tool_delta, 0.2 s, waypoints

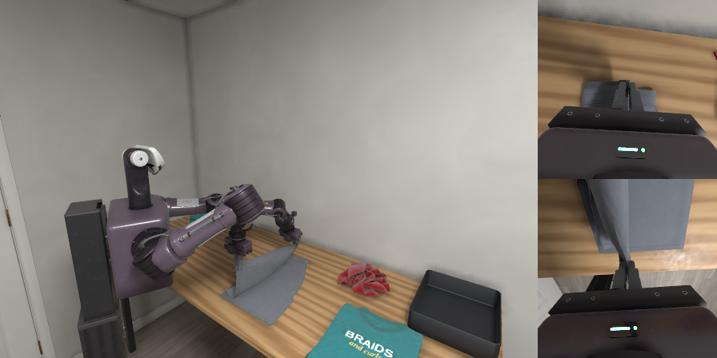R -124 614 1005, 0 100 -1, 79 0 -61, 4. L 140 685 1353, 35 82 46, 79 0 -61, 6. Base. Camera 779, 0 24 97, 100 0 0

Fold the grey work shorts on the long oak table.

R499508507500500500497 L499503502499500500501 B500500500
